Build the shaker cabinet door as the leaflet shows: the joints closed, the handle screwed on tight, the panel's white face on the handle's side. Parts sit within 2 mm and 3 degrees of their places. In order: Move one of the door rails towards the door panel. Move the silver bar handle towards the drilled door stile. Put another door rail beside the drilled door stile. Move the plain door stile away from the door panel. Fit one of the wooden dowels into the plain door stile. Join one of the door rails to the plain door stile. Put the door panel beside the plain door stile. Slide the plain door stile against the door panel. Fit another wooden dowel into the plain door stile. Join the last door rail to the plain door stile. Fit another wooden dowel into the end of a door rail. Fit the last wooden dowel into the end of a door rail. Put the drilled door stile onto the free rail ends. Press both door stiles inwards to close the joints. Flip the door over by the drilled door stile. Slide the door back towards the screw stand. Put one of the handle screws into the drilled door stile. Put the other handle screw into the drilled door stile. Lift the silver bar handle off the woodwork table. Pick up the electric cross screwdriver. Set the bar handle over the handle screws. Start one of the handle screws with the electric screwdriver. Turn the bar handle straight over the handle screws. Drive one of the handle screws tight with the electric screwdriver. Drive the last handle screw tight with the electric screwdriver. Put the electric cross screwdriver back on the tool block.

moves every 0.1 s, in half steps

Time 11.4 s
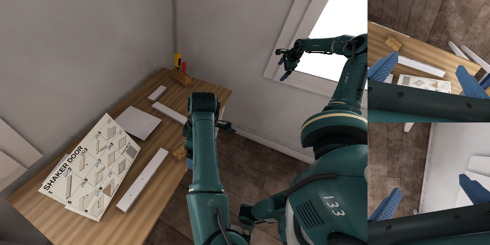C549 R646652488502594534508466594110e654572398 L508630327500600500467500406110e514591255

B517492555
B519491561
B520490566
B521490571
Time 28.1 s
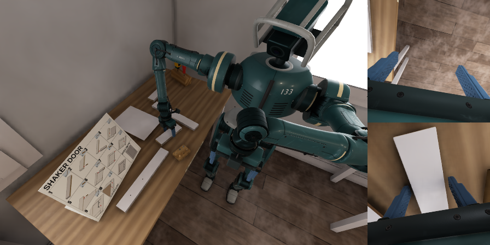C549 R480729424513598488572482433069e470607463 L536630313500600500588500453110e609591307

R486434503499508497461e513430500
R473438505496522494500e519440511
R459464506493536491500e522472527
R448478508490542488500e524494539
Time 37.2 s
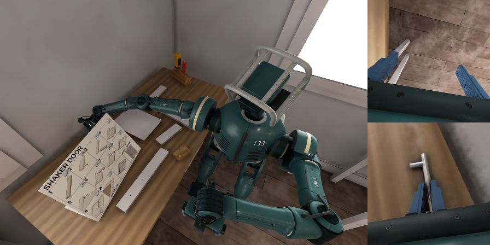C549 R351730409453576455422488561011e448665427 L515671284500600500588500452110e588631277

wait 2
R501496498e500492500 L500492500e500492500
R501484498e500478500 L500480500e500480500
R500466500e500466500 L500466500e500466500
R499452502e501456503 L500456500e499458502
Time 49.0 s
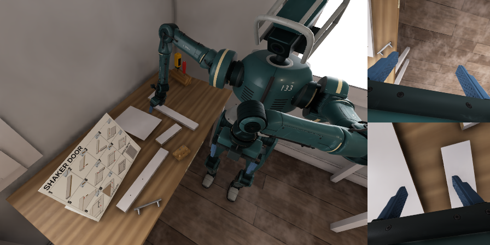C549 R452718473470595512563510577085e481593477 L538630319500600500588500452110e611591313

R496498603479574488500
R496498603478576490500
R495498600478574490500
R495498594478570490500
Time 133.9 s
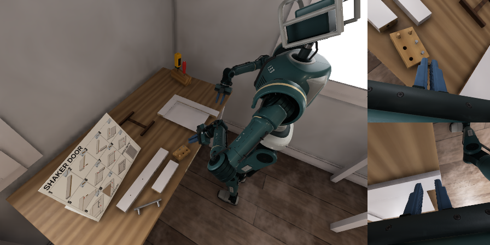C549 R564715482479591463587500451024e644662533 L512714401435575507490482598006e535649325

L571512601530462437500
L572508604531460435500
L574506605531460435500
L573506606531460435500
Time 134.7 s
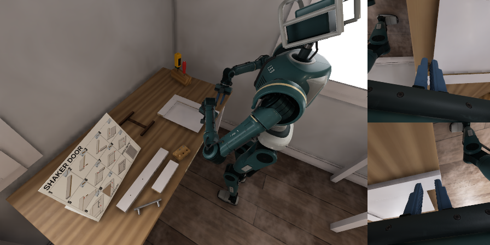C549 R564715482479591463587500451024e644662533 L542716446511594532421489561006e535668352

L551496581524470453500
L535498556516480468500
L516500525508490484500
L505500508
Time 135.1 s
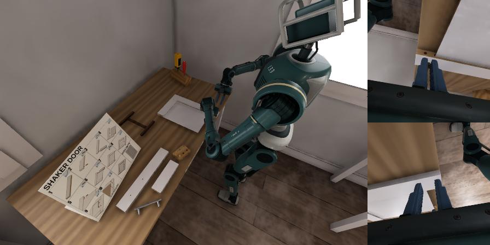C549 R564715482479591463587500451024e644662533 L548716456525587543413501550006e539674357

L500500500502500501500
hold
hold
R499524491 L505528498
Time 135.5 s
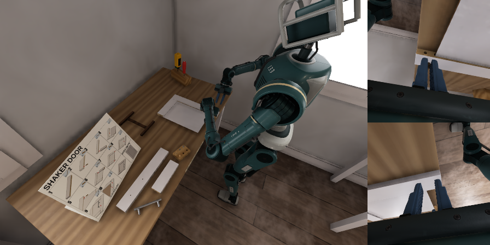C549 R564715482479591463587500451024e644662533 L548716456525586544413500550006e539674357

R499548485 L510554497
R498554482 L511554500
R497544486 L506538502
R497534490 L504530501
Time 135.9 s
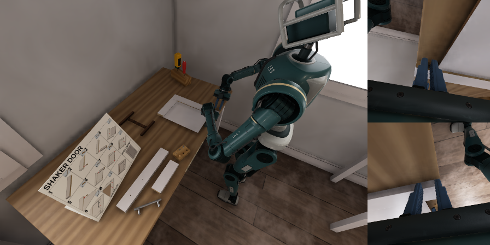C549 R564726479479591463587500451024e643666529 L550726456525586544413500550006e542676357

R498526495 L503524503
R499518497 L503516503
R499512497 L501510503
R499506497
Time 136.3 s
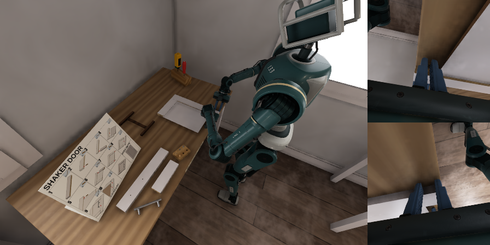C549 R563729478479591463587500451024e643668528 L551730456525586544413500550006e544677357

L500502500
hold
hold
L503500503
L504500508
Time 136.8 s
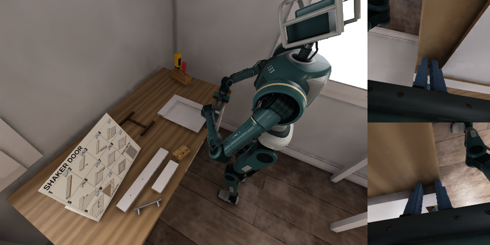C549 R563729478479591463587500451024e643668528 L551730457525586544413500550006e544677358

L504500508
L504500508
L507500511
L510500514
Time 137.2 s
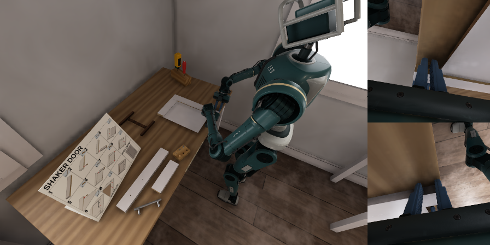C549 R563729478479591463587500451024e643668528 L552730459525587544413500550006e544678360

R497500497 L509500516
R495500490 L509498516500500500500
R491500484 L510498519
R489498479 L512498524
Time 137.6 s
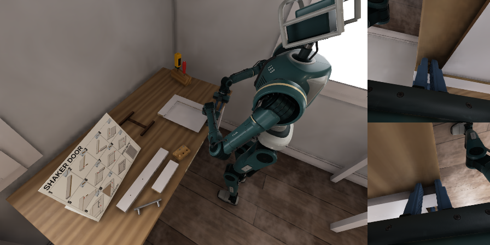C549 R563730478480592465587500451024e642668527 L553730460524588542413500550006e544678362

R486496474 L514498526
R486496469 L517498528
R486496469 L517496528
R484496468 L518496526
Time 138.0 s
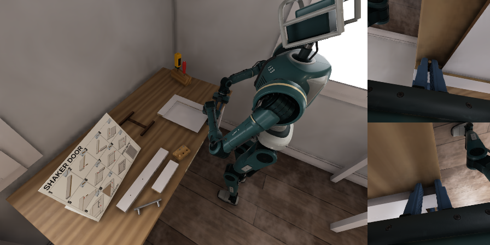C549 R563730478481592467587500450024e641669527 L554730462523588540413500550006e544679365

R483496466492498505500 L519496529
R482494461 L520496533
R479492458 L523496536
R478492456 L525496537
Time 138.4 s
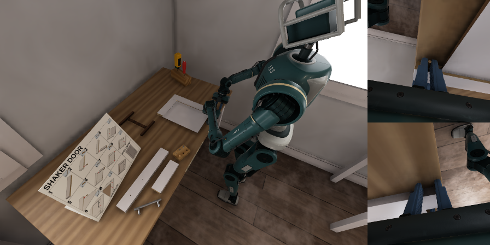C549 R563730478482593468587500450024e640669526 L553730462523589539413500550006e544679366

R479492454 L527496538
L527496538
hold
hold
R494492476 L515496518
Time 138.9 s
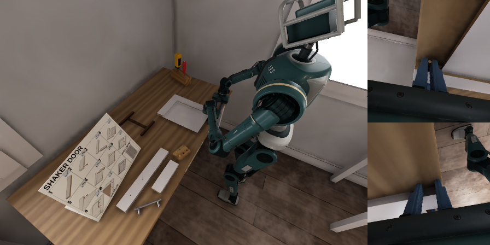C549 R563730478482593469587500450024e640669526 L553730462522589539413500549006e544679366

R503492497 L506496502513500494510
R505496504 L504496500510500495509
hold
hold
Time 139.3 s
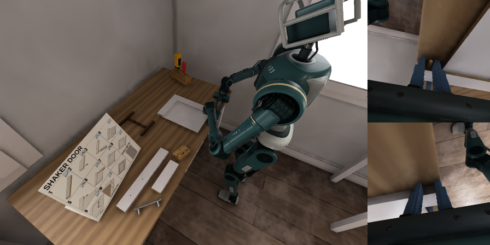C549 R563729478479591464587500451024e643668528 L554730462524587543413500550015e544679363

L498500499
hold
L498500495
L487502478
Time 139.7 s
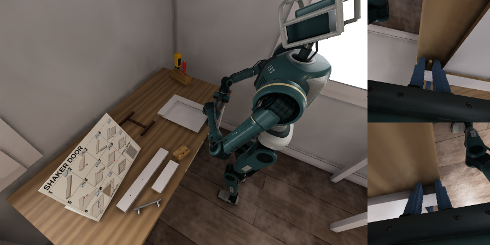C549 R563729478479591463587500451024e643668528 L554730461525587544413500550015e544679363

L475504463
L481504471
hold
hold
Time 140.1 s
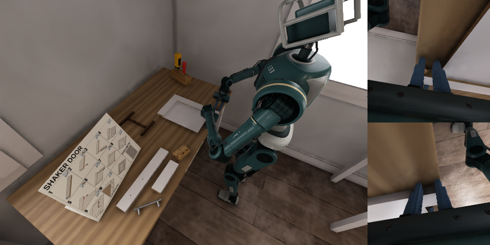C549 R563729478479591463587500451024e643668528 L550730456525587544413500550015e544677358

L500500500500500500485
hold
hold
hold
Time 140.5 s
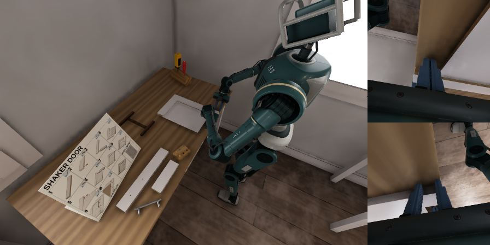C549 R563729478479591463587500451024e643668528 L550730456525586544413500550000e544677358

hold
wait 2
L503500503
L505500508
R498500495 L508500512
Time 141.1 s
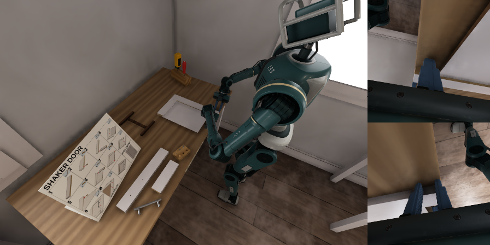C549 R563729478479591463587500451024e643668528 L551730457525587544413500550000e544678358

R495500490 L508500514
R493500489 L507500515
R491500484 L511500521
R489498477 L514500525
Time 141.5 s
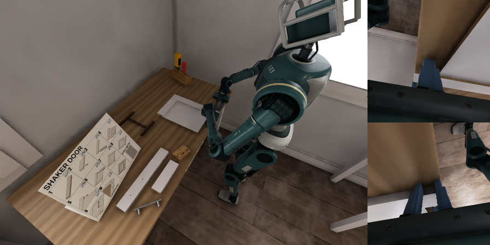C549 R563730478480592465587500451024e642668527 L552730458524587542413500549000e544678360

R487496472 L517500528
R484496468 L519500530
R483496466 L519500530
R482494461 L520500531
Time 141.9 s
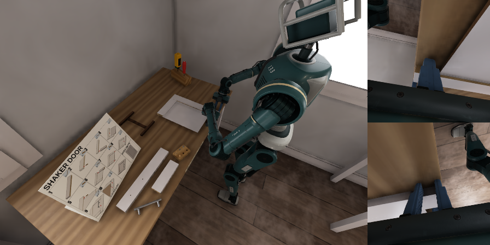C549 R563730478481593467587500451024e641669527 L552730459523588541413500549000e544678362

R481494459 L520500533
R480494456 L521502536
R479492454 L522502538
hold
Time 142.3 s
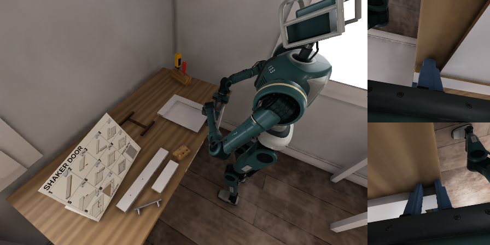C549 R563730478482593469587500450024e640669527 L552730459522589540413500549000e544678363

hold
R488492470 L511502515
R496492483 L500502494508502495524
R501496496 L495500485
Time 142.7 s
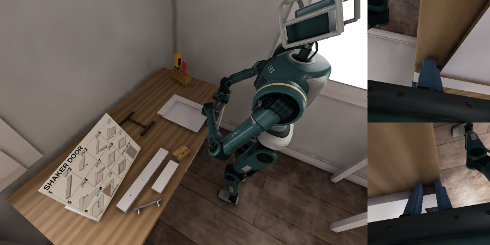C549 R563729477481592466587500451024e641669527 L551730458524588542413500550001e543678361

R506498507 L494500483
L492500488
hold
hold
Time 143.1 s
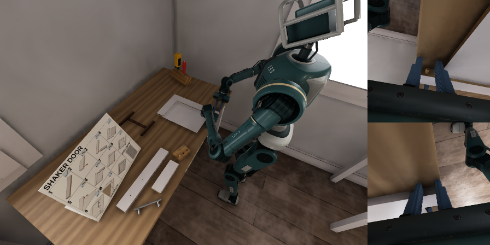C549 R563729478479591463587500451024e643668528 L550730456525587543413500550024e543677358

hold
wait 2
R497500501 L495472490500500500540
R493500502 L485442477500500500540
R493500502 L465428451500500500540
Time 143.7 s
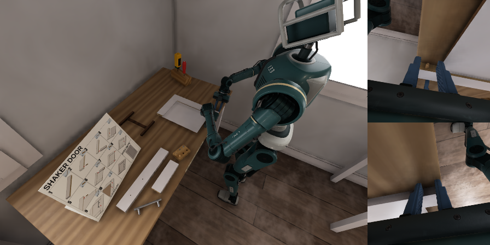C549 R563729478479591463587500451024e643668528 L549724454525587543413500550035e541675356

R496502500 L447432425500500500540
L433450405499500502540
R498500499 L430470397497500501532
L427488392495500502500
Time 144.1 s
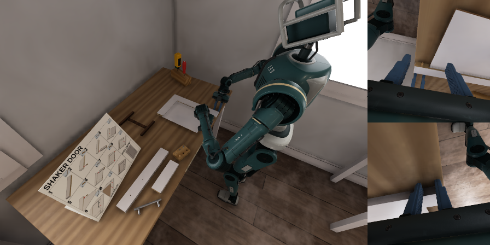C549 R562729478479591463587500451024e642668527 L536713435523587542413499549071e537664338

L427496392493500502500
L424500390493500502500
L425500393495500502500
L427500392495498502500
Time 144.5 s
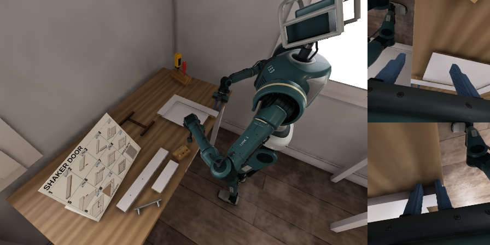C549 R562729478479591463587500451024e642668527 L520713412522590539413500550085e538652324

L425498391494498504500
L424498390494500504500
L424500390495500502500
L425500391495498502500
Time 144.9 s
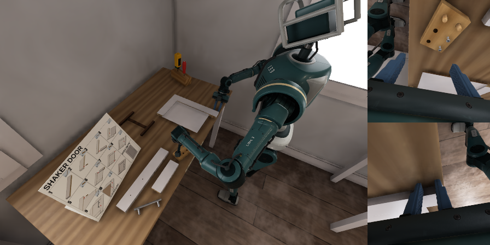C549 R562729478479591463587500451024e642668527 L504712389520591536413500549085e540641315

L425498391494498504500
L427498392492500504500
L428498396492500504500
L445500420
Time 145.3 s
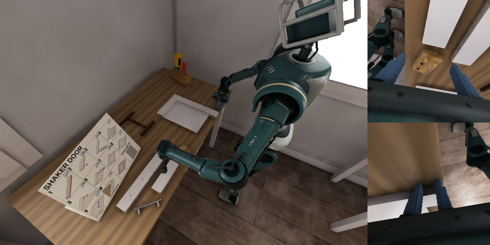C549 R562729478479591463587500451024e642668527 L488712366517593532412500548085e541637313

L463500446
L482500474497500501500
hold
hold
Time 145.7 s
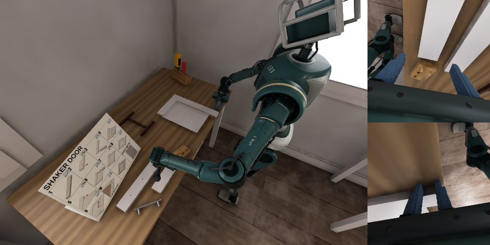C549 R562729478479591463587500451024e642668527 L483712359517594530412500548085e540638314

hold
hold
hold
L497536503
L494570504499500502486e491534524
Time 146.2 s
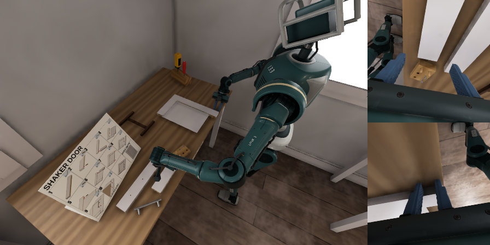C549 R562729478479591463587500451024e642668527 L483714359516594530412500548085e540639315

R500500500 L496574505
L496552500
L500534500
L501520498500500500500
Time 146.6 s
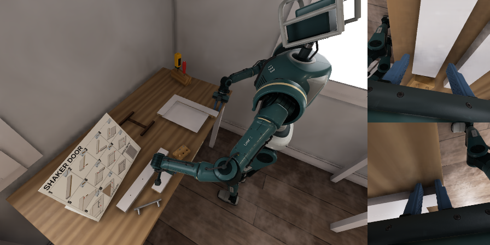C549 R562729478479591463587500451024e642668527 L483726360516594530412500548071e539645319

L500510500
hold
hold
hold
L500498500500500500492
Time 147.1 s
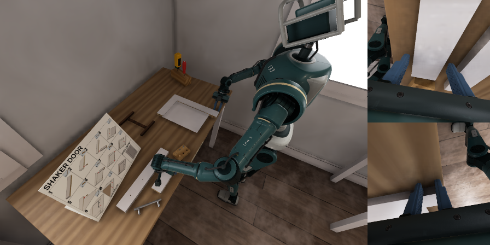C549 R562729478479591463587500451024e642668527 L483728360516594530412500548071e539646320

hold
L500500500
L500500500500500500492
hold
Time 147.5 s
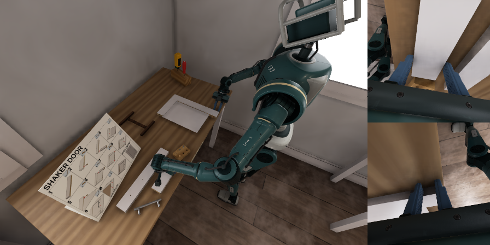C549 R562729478479591463587500451024e642668527 L483728360516594530412500548057e539646320

L500500500500500500492
hold
hold
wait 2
L500470500
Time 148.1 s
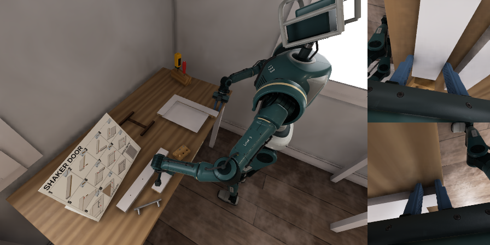C549 R562729478479591463587500451024e642668527 L483727360516594530413500548056e539646320

L502438501
L514426514
L532434533
L551454558
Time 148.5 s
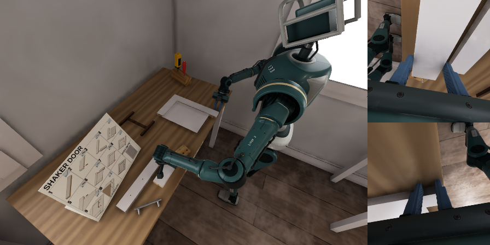C549 R562729478479591463587500451024e642668527 L487713364516594530412499548056e540638314

L565470578
L575488590
L578496595500502500500
L578500600
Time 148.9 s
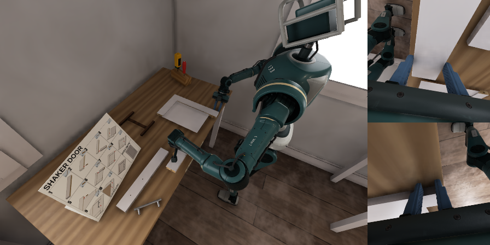C549 R562729478479591463587500451024e642668527 L503711384516594530413499549056e542637313

L574500598
L574502598e486540531
L576500599501502498500e483546539
L578500600
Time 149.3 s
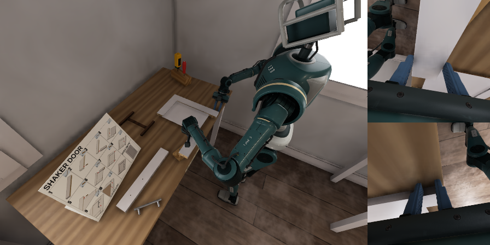C549 R562729478479591463587500451024e642668527 L519711405517594530413500550056e539646319

L576500599
L576504599
L572508597
L565516590500502500500
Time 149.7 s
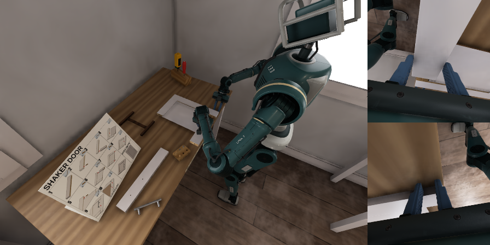C549 R562729478479591463587500451024e642668527 L535712425517594530413500550056e537659333

L555526580
L544534572
L539538568
L528532551
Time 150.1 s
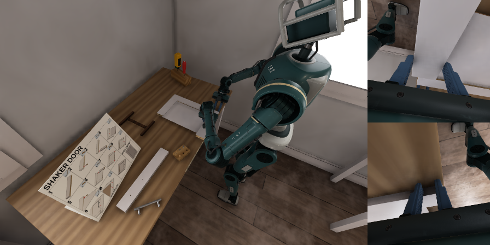C549 R562729478479591463587500451024e642668527 L544720441517594529414500551056e538669348

L520522533
L510510514
hold
hold
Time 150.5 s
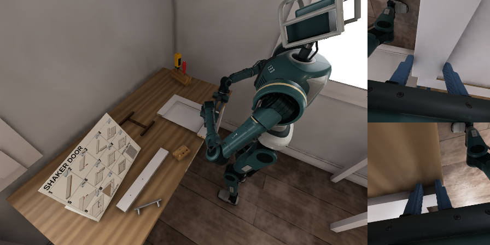C549 R562729478479591463587500451024e642668527 L546722443517594530414500550056e539672352

L499514504500498500500
L499528508
L502528507
L499518502
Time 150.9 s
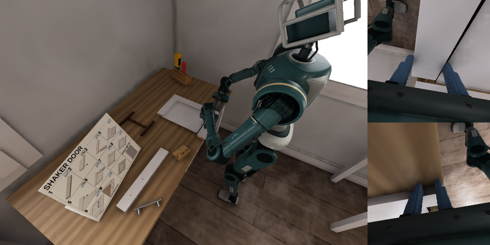C549 R562729478479591463587500451024e642668527 L546727445517594530413500550056e540673353

L500510500
L500506500
L500504500
hold
hold
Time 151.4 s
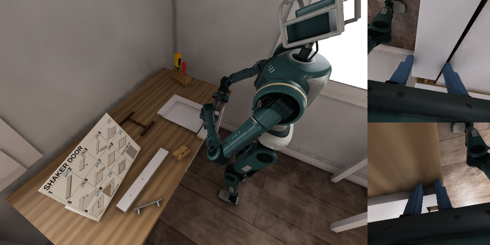C549 R562729478479591463587500451024e642668527 L546728445517594530413500550056e540674353

L499504502499496497500
L499502502499494497500
L500502504497494497500
L500502504497494497500
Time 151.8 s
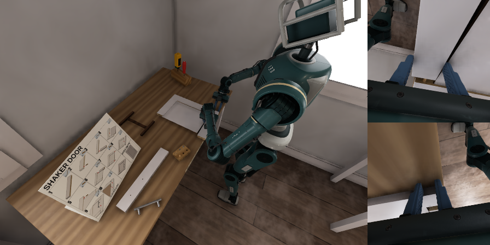C549 R562729478479591463587500451024e642668527 L546727445517594530412501547056e540674354

L499502504499494497500
L495502502
L492502504
L492502505
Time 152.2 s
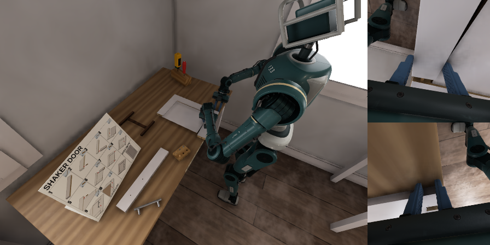C549 R562729478479591463587500451024e642668527 L545727446517594530411502545056e540674355

L492502504500504500500
hold
L495502502501506503500
L495502502501506503500
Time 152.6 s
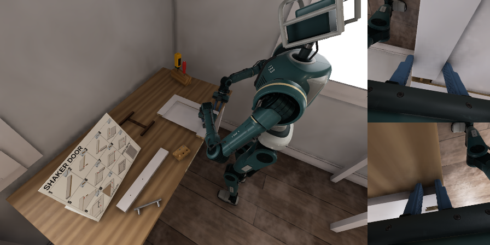C549 R562729478479591463587500451024e642668527 L544727447517594530412500548056e540674356

hold
L497500501500502500500
hold
hold
hold
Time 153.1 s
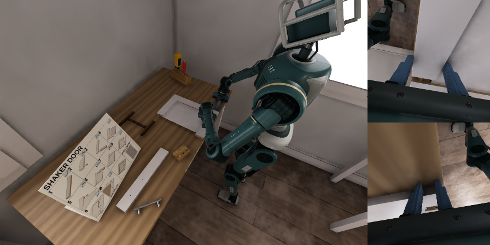C549 R562729478479591463587500451024e642668527 L543728447517594530413500549056e539674356

L502500507
L506500513
L510500514
L508500512
